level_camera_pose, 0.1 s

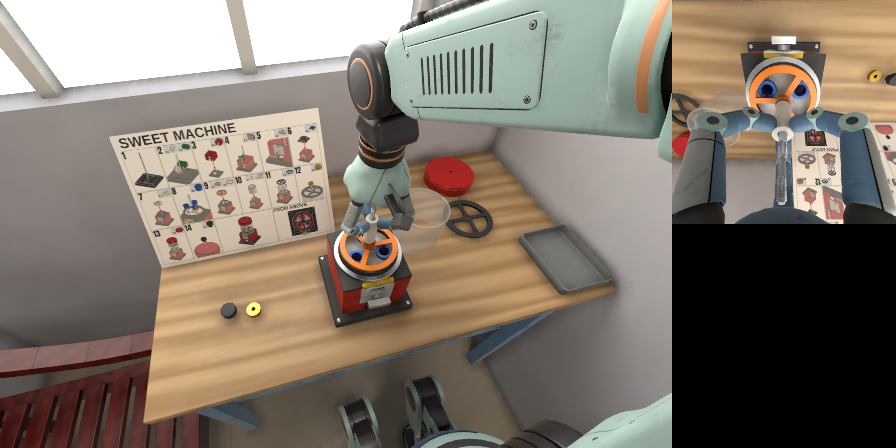R 59 401 314, 0 100 0, -96 0 27, 16, tips 0 -18 132, 14 8 132, -14 7 132. Base. Camera 619, 0 79 62, 100 0 0
R515600329500600500404500527016t500500500i500500500m500500500 B500500500

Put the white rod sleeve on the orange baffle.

R515601329500600500404500527001t500504497i495495496m504497498
